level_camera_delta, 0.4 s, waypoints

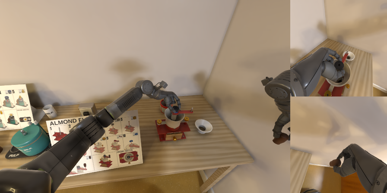R 505 389 248, -4 99 -15, 97 0 -24, 13, tips 15 27 124, 15 65 125, 6 45 63, -10 43 56, -22 41 51. L 166 468 470, 50 76 -41, -64 0 -77, 16, tips 17 -25 124, 24 -69 125, 7 -45 62, -10 -42 56, -22 -42 51. Base. Camera 692, 0 63 78, 100 0 0

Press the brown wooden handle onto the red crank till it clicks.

R500500499499499500487t501515496i502485496m500500500r500500500l501499501 L498500501500499501507t499506500i500496500m500501501r500500502l501501501 B500500500
